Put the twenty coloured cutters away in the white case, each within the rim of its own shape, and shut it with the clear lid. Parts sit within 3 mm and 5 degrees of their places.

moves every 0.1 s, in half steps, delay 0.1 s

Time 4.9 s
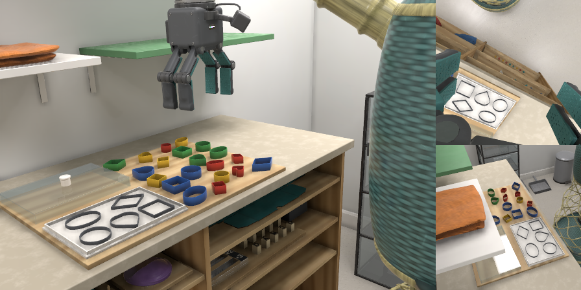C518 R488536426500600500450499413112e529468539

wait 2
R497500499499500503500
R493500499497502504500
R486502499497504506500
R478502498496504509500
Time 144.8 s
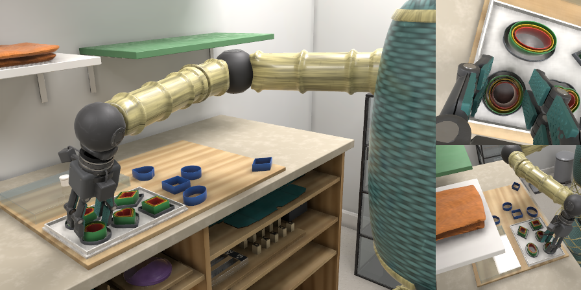C518 R426600452471591529571500570049e505542537

hold
hold
R500500500500500500511
hold
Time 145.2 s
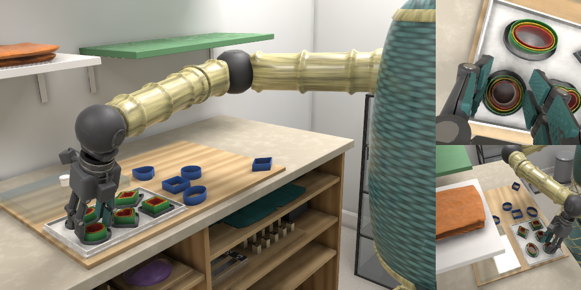C518 R426601451471591529571500570049e505542537

hold
hold
R500496500
R500476500e501494502
R504458503e502484508
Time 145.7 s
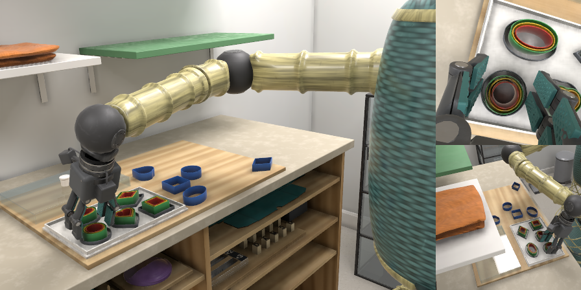C518 R426600452471591529571500570060e505542537

R520462516496506500500e511484526
R539478536493512499500e524496549
R559490559491516500500e538508571
R574498571488520499500e552512588
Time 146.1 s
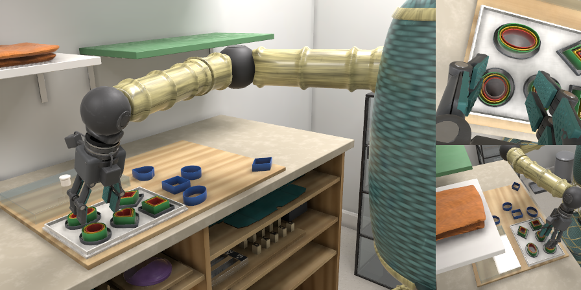C518 R430593455472592528574502567060e508539542

R582500576487522498500
R583500578487524498500
R582502576486524496500
R581500579486524496500
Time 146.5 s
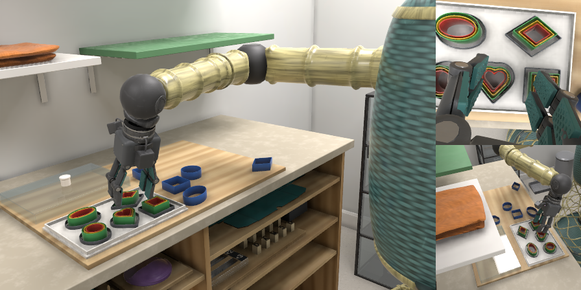C518 R447593471476594523583508555060e520540562

R581500579488524495500
R582502576488524495500e584512580
R582502576488524495500e588522575
R583504578488524495500e592516571
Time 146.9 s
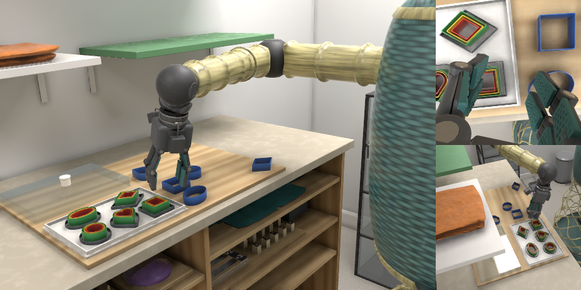C518 R464593488481597518592511538060e538540580

R582502576490524494500e595512567
R582504576490526494500e603514565
R580502577490526494500e607508561
R583502578490524494500e613508555
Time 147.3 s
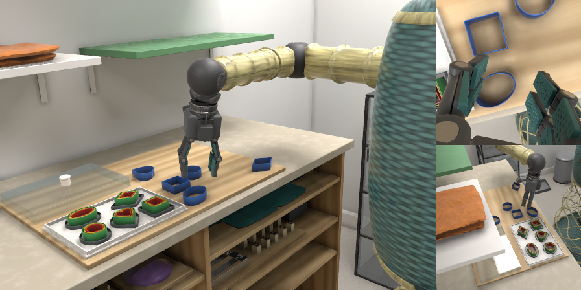C518 R482594504487598513597510520060e559544595

R582506576490524494500e618510550
R580504577492524493500e618506543
R582504576492524493500e621506535
R581502575492524493500e626496532
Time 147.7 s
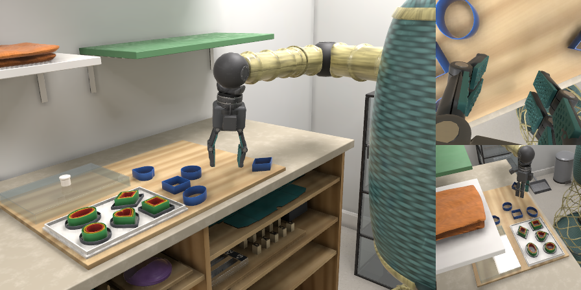C518 R500595521492599507600508502060e584545606

R581504575492524493500e623496522
R578506574494524492500e626500519
R562512560494520494500e597504507
R542522541497514495500
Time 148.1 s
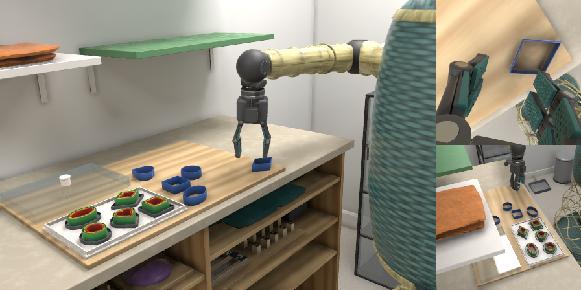C518 R517595537497600502599503483060e612545612

R521520518
R506506506499502498500
hold
hold
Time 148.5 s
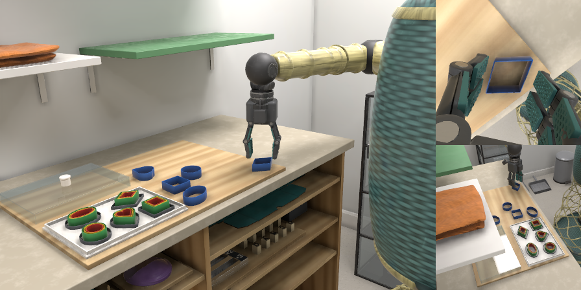C518 R523599543499600500597501477060e622546612

R498514496
R498526496
R498528496
R499522498
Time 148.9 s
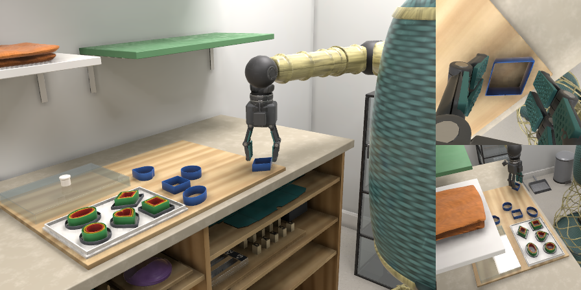C518 R523601543500600500597500477060e621547612

R500512500
hold
hold
hold
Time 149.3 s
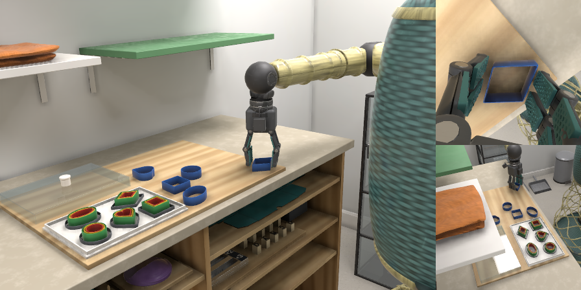C518 R523604543500600500597500477060e621548612

R499500498500500500485
hold
hold
hold
R500484500
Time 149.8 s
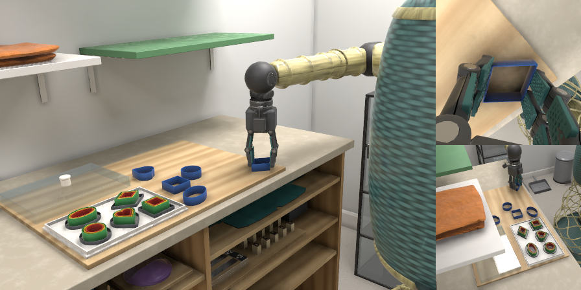C518 R523605543500600500597500477048e621548612

R500460500500500500496e497490499
R489448492e478486498
R471456479e453490498
R444470464502498499500e421492497
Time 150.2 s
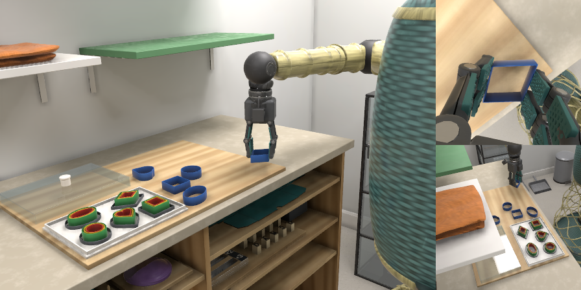C518 R521597542499600500597501477048e620546612

R425488454502496499500e394500489
R414498446e384506483
R411500443500498500500e386506477
R412502443e390506473
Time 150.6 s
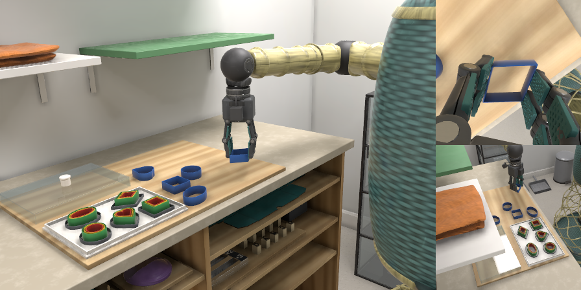C518 R505594532501600500598500479048e599545610

R413502444499496503500e397500469
R412500445e399502463
R412498445501496502500e402500462
R411498443e405498458
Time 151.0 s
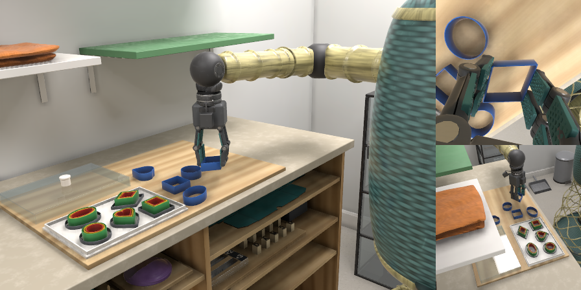C518 R486594520500600500598500481048e576546603

R411502443501498502500e407500453
R412500445e412502450
R412500445498496501500e418504449
R412502445e421502445
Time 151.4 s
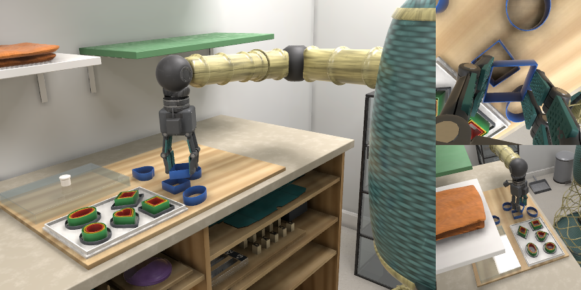C518 R467594508501600500599499483048e555546592

R412502445501496502500e420496440
R412500445e423498437
R412500445501498502500e426500433
R423502453499498503500e438500440
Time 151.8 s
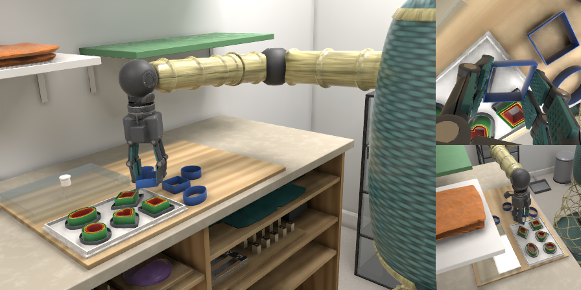C518 R448594496501600500599499485048e537546579

R443512465e459500458
R466512479499498503500e478506476
R487506493
hold
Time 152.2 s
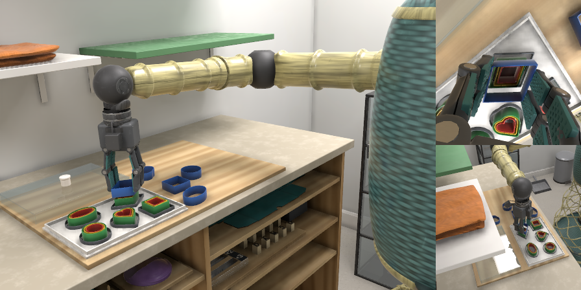C518 R437596489500600500599500487048e527546569

hold
hold
R500510500
R500518500500502500500
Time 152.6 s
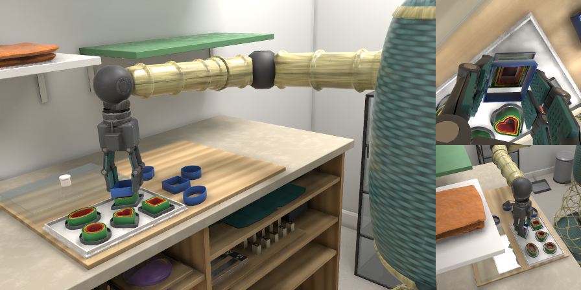C518 R437596489500600500599500487048e527546569

R502522499
R502520499
R502518499
R502516499e504514503
